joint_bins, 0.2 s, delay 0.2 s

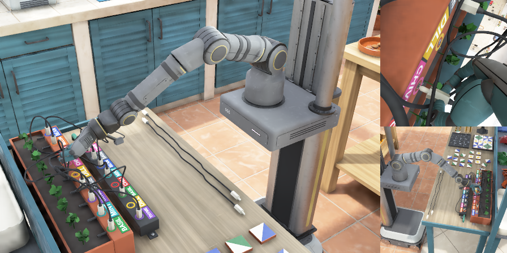R joints -8 62 -16 67 -8 -15 -49, 759 -43 110, 63 -61 -48, 69 72 0, 2, tips 15 28 90, 16 47 91, 5 37 53. Torso joints 574. Base. Camera 954 982 841, -44 -72 -54, -85 52 0

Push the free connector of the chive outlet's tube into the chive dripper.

128 130 128 127 129 128 128 0 128 128 128 128 128 128 128 128 128 128 128 128 128
